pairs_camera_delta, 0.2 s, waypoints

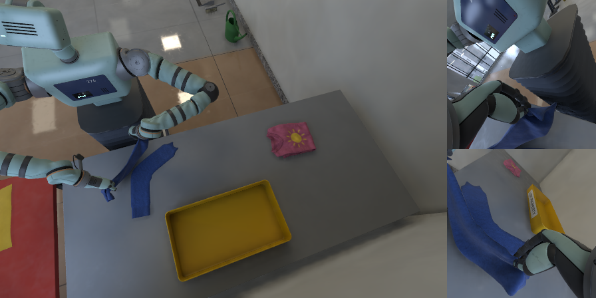R -477 156 872, -10 37 92, 97 24 1, 0, tips 11 34 103, 17 45 105, 3 46 104. L -389 -55 965, -12 37 92, 96 28 1, 0, tips 13 -42 101, 21 -44 104, 4 -48 105. Base. Camera 998, 4 -39 -92

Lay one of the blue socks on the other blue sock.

R: position x=+15 y=+7 z=+3 rotation rx=+0.5 ry=-2.8 rz=+1.2 thumb thumb_x=+5 thumb_y=+23 thumb_z=-11 index index_x=+0 index_y=-18 index_z=-9 middle middle_x=+1 middle_y=-7 middle_z=-3 | L: position x=+15 y=+7 z=+4 rotation rx=+1.2 ry=-3.6 rz=+1.6 thumb thumb_x=+3 thumb_y=-16 thumb_z=-9 index index_x=-5 index_y=+12 index_z=-6 middle middle_x=+0 middle_y=+9 middle_z=-4 | base forward=+0 left=+0 turn_left=+0.0
